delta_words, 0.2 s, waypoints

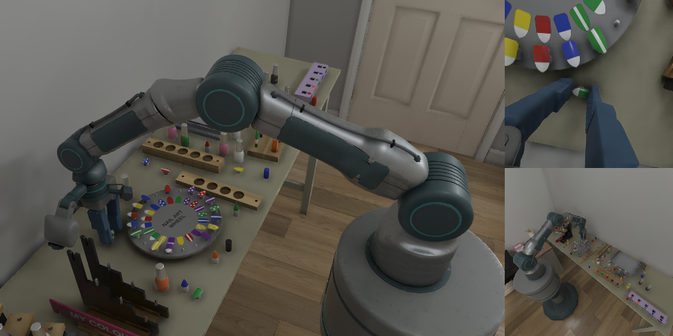R -307 854 732, 9 99 -10, -26 -8 -96, 27. Base. Camera 1672, 3 64 76, 100 -5 0

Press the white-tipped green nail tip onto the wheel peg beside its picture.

R right 0 close 27 B500500500
